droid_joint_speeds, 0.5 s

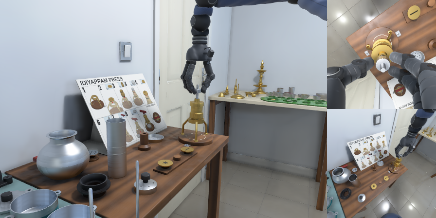R joints 131 52 -123 118 -79 22 92, 654 -343 224, -1 0 -100, 52 86 0, 28, tips 0 -26 176, 15 25 178, -15 24 178. Torso joints 625. Base. Camera 183 575 355, 56 -80 -21, -82 -58 1

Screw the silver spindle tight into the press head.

[0.05, -0.03, -0.08, 0.00, 0.06, 0.01, -1.81, 0.80, 0.000, 0.000, 0.000, 0.000, 0.000, 0.000, 0.000, 0.000, 0.000, 0.001, 0.000, 0.000, 0.000]
